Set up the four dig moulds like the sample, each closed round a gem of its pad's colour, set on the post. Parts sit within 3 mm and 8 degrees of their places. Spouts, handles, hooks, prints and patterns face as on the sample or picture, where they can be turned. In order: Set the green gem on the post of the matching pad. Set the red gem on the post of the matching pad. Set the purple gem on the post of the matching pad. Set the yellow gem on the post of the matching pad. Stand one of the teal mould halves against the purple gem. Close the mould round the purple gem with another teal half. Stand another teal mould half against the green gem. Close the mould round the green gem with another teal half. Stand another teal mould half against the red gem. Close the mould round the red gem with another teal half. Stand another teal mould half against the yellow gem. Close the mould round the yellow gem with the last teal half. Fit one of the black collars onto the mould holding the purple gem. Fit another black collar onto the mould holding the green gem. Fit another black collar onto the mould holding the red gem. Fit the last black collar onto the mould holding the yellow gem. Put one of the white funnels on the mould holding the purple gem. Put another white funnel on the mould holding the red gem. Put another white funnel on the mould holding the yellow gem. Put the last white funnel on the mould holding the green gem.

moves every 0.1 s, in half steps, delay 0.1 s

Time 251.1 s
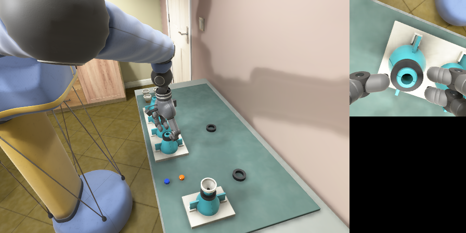C535 R485638415500600500447500585047t500465659i515534660m485534660e464506320

R499502501t500509497i500492498m500492498
R499506501t500505500i500495500m500495500
R499508501
R497512503t500499501i500500501m500500501
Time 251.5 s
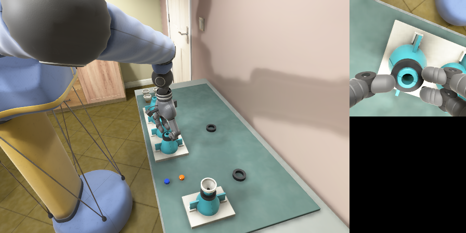C535 R485639415500600500447500585031t500473658i515527660m485527660e464507320

R496514501t500505497i500494498m500494498
R496516501t500511494i500490496m500490496
R497522500t500512495i500490497m500490497
R496522501t500508498i500495499m500495499
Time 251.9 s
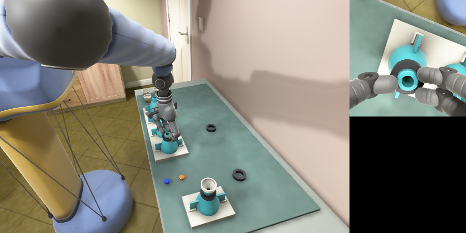C535 R485641415500600500447500585021t500477655i515521657m485519657e465508321

R496522501t500505500i500496501m500499501
Rt500502501i500498502m500501502
Rt500501502i500500502m500502502
Rt500499503i500501503m500503503
Rm500504503
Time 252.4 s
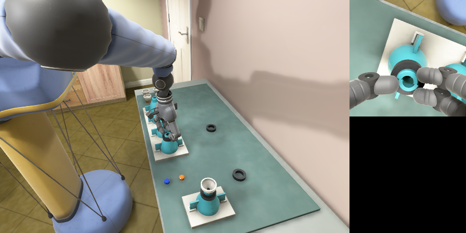C535 R485641415500600500447500585020t500477654i515520656m485518656e465509321

R494512500t500499502i500501502m500502502
R494500500t500500501i500499500m500499500e499494499
R496490501t500498500i500501500m500501500e497490497
R496484501t500497500i500503500m500503500
R493482502t500495500i500505500m500505500
